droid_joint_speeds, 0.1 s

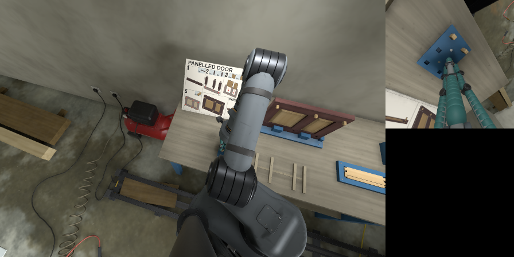R joints -81 65 61 127 -49 0 137, 299 219 864, -14 -4 -99, -94 -31 15, 15. Torso joints 908. Base. Camera -12 202 1718, 33 23 -91, 57 -82 0

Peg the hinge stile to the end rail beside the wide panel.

[0.00, 0.01, 0.00, 0.00, 0.00, 0.00, 0.00, 1.00, 0.000, 0.000, 0.000, 0.00]
